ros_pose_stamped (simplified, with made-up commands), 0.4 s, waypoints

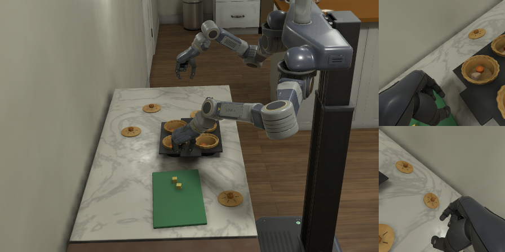R 463 -314 152, 0 0 -100, 100 0 0, 21, tips 15 21 125, 16 72 125, 6 43 74, -10 40 66, -21 39 60. L 467 202 82, 1 -15 -99, -99 12 -2, 9, tips 15 -30 124, 15 -64 125, 7 -44 74, -10 -40 66, -21 -39 59. Base. Camera 408 1669 1021, 2 -87 -49, -100 -1 -3
right_pose: {position: {x: 0.4632, y: -0.3139, z: 0.1524}, orientation: {x: 0.706, y: 0.709, z: 0.000, w: 0.002}}
right_gripper: {position: 0.0213}
right_thumb: {thumb_x: 0.0152, thumb_y: 0.0214, thumb_z: 0.1248}
right_index: {index_x: 0.0155, index_y: 0.0721, index_z: 0.1250}
right_middle: {middle_x: 0.0063, middle_y: 0.0434, middle_z: 0.0743}
right_ring: {ring_x: -0.0098, ring_y: 0.0404, ring_z: 0.0660}
right_little: {little_x: -0.0209, little_y: 0.0393, little_z: 0.0597}
left_pose: {position: {x: 0.4674, y: 0.2016, z: 0.0823}, orientation: {x: 0.660, y: -0.747, z: 0.059, w: 0.048}}
left_gripper: {position: 0.0095}
left_thumb: {thumb_x: 0.0147, thumb_y: -0.0295, thumb_z: 0.1243}
left_index: {index_x: 0.0150, index_y: -0.0644, index_z: 0.1254}
left_middle: {middle_x: 0.0065, middle_y: -0.0436, middle_z: 0.0738}
left_ring: {ring_x: -0.0103, ring_y: -0.0404, ring_z: 0.0655}
left_little: {little_x: -0.0213, little_y: -0.0394, little_z: 0.0592}
base: {forward: 0.0000, left: 0.0000, turn_left: 0.000}

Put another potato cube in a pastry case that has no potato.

right_pose: {position: {x: 0.4634, y: -0.3138, z: 0.1527}, orientation: {x: 0.706, y: 0.709, z: 0.000, w: 0.003}}
right_gripper: {position: 0.0209}
right_thumb: {thumb_x: 0.0154, thumb_y: 0.0214, thumb_z: 0.1249}
right_index: {index_x: 0.0154, index_y: 0.0723, index_z: 0.1250}
right_middle: {middle_x: 0.0062, middle_y: 0.0435, middle_z: 0.0747}
right_little: {little_x: -0.0212, little_y: 0.0395, little_z: 0.0596}
left_pose: {position: {x: 0.4981, y: 0.2863, z: 0.0569}, orientation: {x: 0.729, y: -0.681, z: 0.052, w: 0.046}}
left_thumb: {thumb_x: 0.0148, thumb_y: -0.0293, thumb_z: 0.1243}
left_index: {index_x: 0.0148, index_y: -0.0641, index_z: 0.1253}
left_middle: {middle_x: 0.0065, middle_y: -0.0437, middle_z: 0.0741}
left_ring: {ring_x: -0.0103, ring_y: -0.0405, ring_z: 0.0649}
left_little: {little_x: -0.0210, little_y: -0.0390, little_z: 0.0585}
base: {forward: 0.0000, left: -0.0001, turn_left: 0.000}
